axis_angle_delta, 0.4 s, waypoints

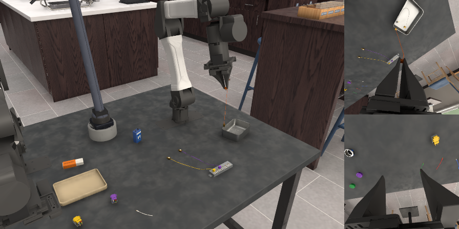R 397 -296 121, -1 0 -100, -7 100 0, 75. L 250 350 207, 25 5 -97, 72 66 22, 7. Camera 892 -250 575, -75 46 -48, 53 85 0

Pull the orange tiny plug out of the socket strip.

right position: 0.0 0.0 0.0
left position: 0.5 2.6 0.0; rotation: 0.36 0.17 -0.92 10.2; gripper: 0.2
